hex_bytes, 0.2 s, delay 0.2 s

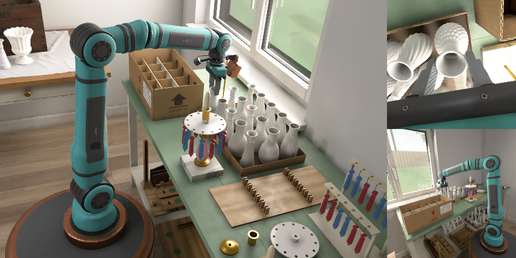R 138 798 1532, 0 100 0, -36 0 93, 46. Base. Camera 962, 3 55 83, 100 -6 0

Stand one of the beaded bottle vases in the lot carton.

7FE81D543800800800AB9800800800
